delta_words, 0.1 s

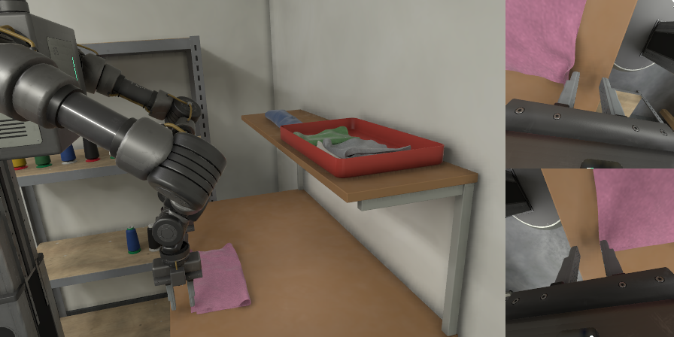R -211 565 751, 0 100 1, 98 0 22, 34. L -268 565 997, 0 100 0, -98 0 -22, 33. Base. Camera 592, -2 30 95, 100 7 0

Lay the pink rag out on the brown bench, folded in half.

R left 5 up 9 near 2 L left 7 up 10 away 1
